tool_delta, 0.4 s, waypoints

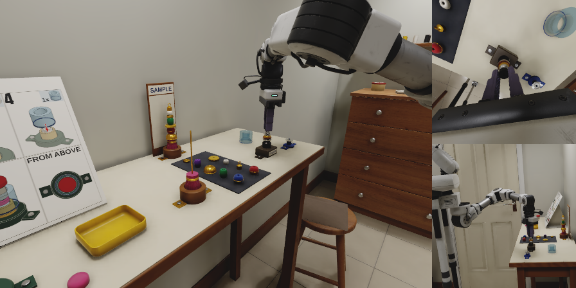R 169 194 746, 0 100 0, -1 0 100, 17. Camera 291, 0 32 95, 100 0 0

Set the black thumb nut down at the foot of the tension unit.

R502500497500500393494
